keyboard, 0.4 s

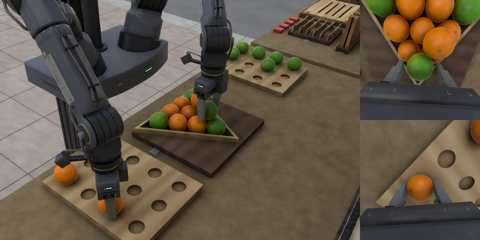R -140 657 574, 0 100 0, -23 0 97, 56. L 108 609 904, 0 100 0, 60 0 80, 70. Base. Camera 701, 2 58 81, 100 -3 0

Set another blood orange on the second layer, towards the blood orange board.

R> d7 r36 w12 x3 L> d6 r35 w9 q1
